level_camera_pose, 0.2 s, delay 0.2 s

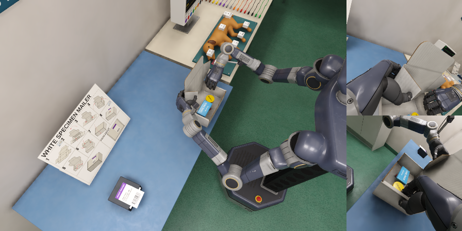R 244 1054 777, -7 99 -9, -49 -11 -87, 3, tips 16 36 124, 22 54 125, 3 54 124, -13 55 121, -28 55 110. L 88 945 649, 47 36 81, 87 0 -50, 39, tips 13 -16 124, 21 -72 126, 4 -67 126, -13 -67 122, -27 -74 109. Base. Camera 1923, 0 88 48, 100 0 0
R561763444493599491451489413003t500500500i500500500m500500500r500500500l500500500 L522736412547536581587500450039t500500500i500500500m500500500r500500500l500500500 B500500500

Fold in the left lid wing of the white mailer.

R561767444495599491451489414000t506541476i497476487m501490495r501495498l501496499 L523736415547536581587500450024t502489499i500508499m500501499r500503500l500508500
